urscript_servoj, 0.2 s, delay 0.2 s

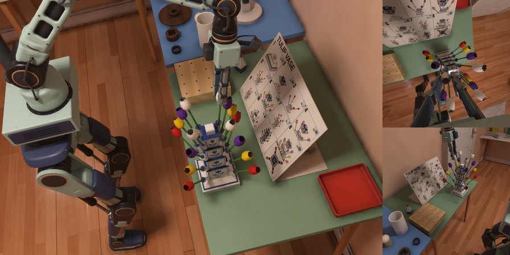R joints 8 37 -10 74 -6 76 -18, 547 -193 315, -17 -17 -97, 6 -98 16, 27. Torso joints 411. Base. Camera 437 -905 1212, 1 57 -82, 97 -20 -13
servoj([0.1408, 0.6458, -0.1801, 1.2911, -0.1104, 1.3270, -0.3066])
rq_move(205)
set_torso([0.411])
set_base([0.000, 0.000, 0.0000])

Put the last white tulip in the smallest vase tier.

rq_move(177)
